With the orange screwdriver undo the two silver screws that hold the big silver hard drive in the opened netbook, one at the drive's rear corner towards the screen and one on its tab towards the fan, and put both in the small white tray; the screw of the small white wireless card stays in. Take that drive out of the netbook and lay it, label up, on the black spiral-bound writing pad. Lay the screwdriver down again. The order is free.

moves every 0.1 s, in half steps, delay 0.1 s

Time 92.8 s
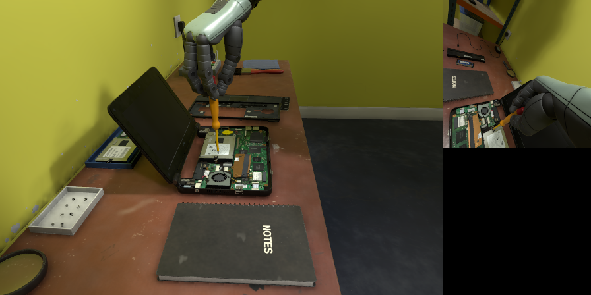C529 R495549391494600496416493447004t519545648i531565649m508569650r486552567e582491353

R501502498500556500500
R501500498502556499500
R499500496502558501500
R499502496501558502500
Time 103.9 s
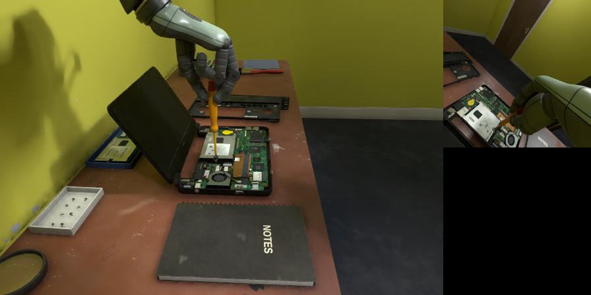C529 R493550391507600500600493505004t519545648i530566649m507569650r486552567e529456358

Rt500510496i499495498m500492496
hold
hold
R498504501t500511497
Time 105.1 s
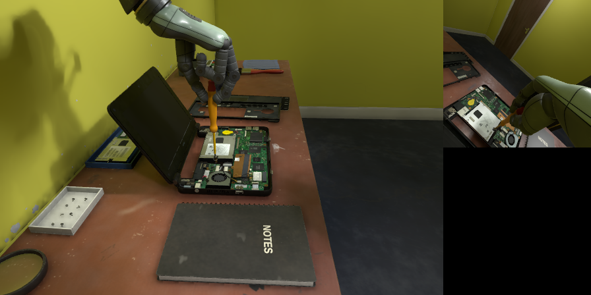C529 R492551391507600501600493506004t520545648i531566650m508569649r486552567e528454358

R500500500
R500496500
R502496499
R503498497t500510497i498495499m500492497
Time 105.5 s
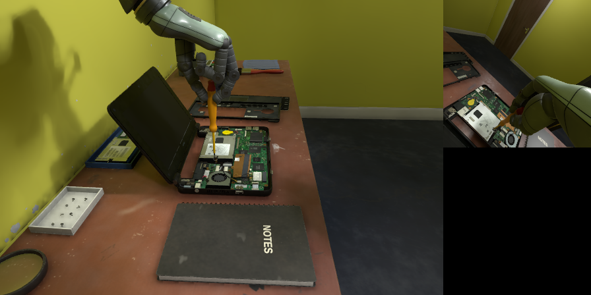C529 R492550391507600500600493505004t520545648i531565649m508569650r486552567e529456358

hold
R502500499i498495498m500492496
hold
hold
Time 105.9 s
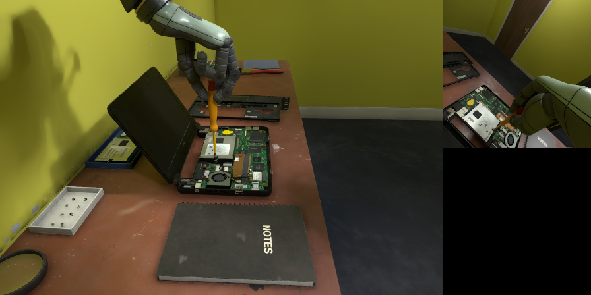C529 R493550390507600501600493506004t519544648i530565650m508569650r486552567e531458357

hold
R502500499
R501500498
hold
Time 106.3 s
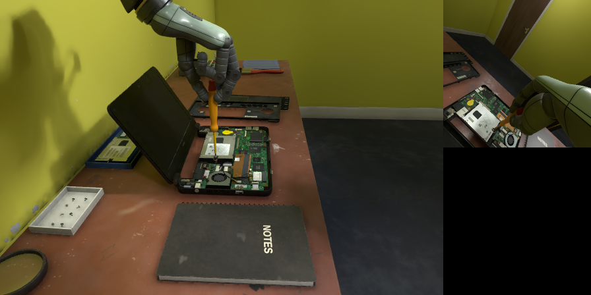C529 R493550390507600501600493506004t519544648i530566650m508569650r486552567e531458357

hold
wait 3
R502504499t501512496
R502506499
R500504500
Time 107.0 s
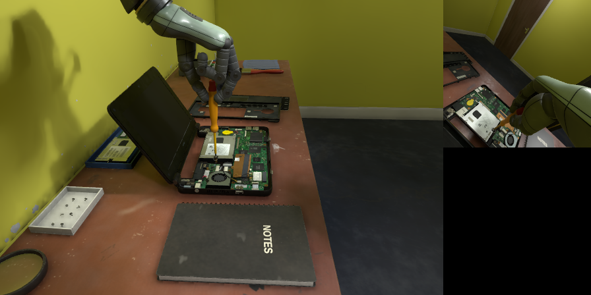C529 R493551390507600501600493506004t519544648i530566650m508569650r486552567e531458357

Rt501513496
Rt502515495i499494498m499491496
Rt502517494i498493497m499490495
Rm499489495
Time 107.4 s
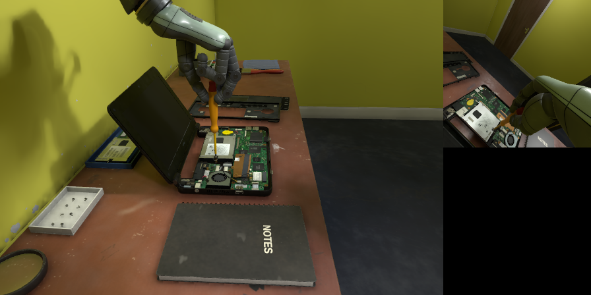C529 R493551390507600501600493505004t520545648i531566650m508570650r486552567e530457357

R502504499i498492497
R502504499500498500500
R502504499500490500500
R501504498500478500500
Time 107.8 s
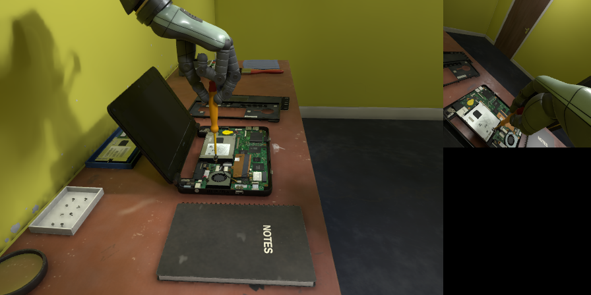C529 R493551390507600501600493506003t520545648i531566649m507569649r486552567e531458357

R501504498500466500500
R503504497500458500500
R503504497500452500500
R503504497500450500500
